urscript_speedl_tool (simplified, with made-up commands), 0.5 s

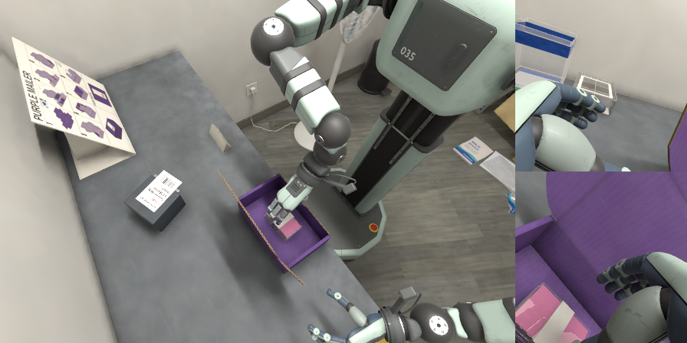R 85 611 237, -2 100 -3, -79 -4 -62, 70, tips 13 -2 104, 18 81 106, 3 81 106, -11 81 102. L 138 595 8, -77 33 54, 59 7 80, 69, tips 13 2 105, 18 -80 106, 3 -80 105, -11 -81 102. Base. Camera 1510, 0 86 50, 100 0 0

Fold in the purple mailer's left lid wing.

right: speedl(in_tool([0.000, 0.002, -0.001, -0.02, 0.00, 0.00]), a=5)
right: rq_move(33)
right: set_thumb([0.000, 0.000, 0.000])
right: set_index([0.000, 0.000, 0.000])
right: set_middle([0.000, 0.000, 0.000])
right: set_ring([0.000, 0.000, 0.000])
left: speedl(in_tool([0.030, -0.101, 0.097, -0.12, -0.03, -0.10]), a=5)
left: rq_move(37)
left: set_thumb([0.000, 0.000, 0.000])
left: set_index([0.000, 0.000, 0.000])
left: set_middle([0.000, 0.000, 0.000])
left: set_ring([0.000, 0.000, 0.000])
set_base([0.000, 0.000, 0.000])
